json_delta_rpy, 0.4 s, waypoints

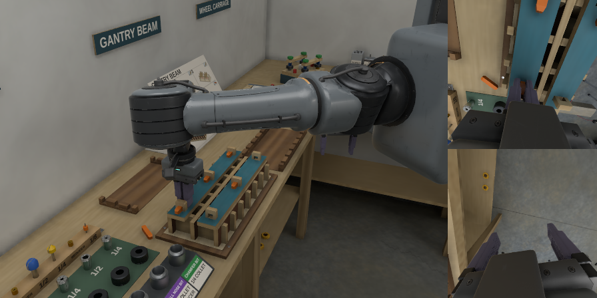R 532 -195 854, 0 0 -100, -43 -90 0, 94. L 359 463 944, 0 -1 -100, -76 -65 0, 11. Base. Camera -483 755 1551, 80 -39 -46, -44 -90 -1

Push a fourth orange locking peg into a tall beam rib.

{"right": {"position": {"x": 1.0, "y": -1.1, "z": 0.7}}, "left": {"position": {"x": 2.5, "y": -3.3, "z": 0.0}, "rotation": {"roll": -0.2, "pitch": -0.3, "yaw": -0.1}, "grip": 0.23}, "base": {"forward": 0.1, "left": -0.2, "turn_left": -0.1}}
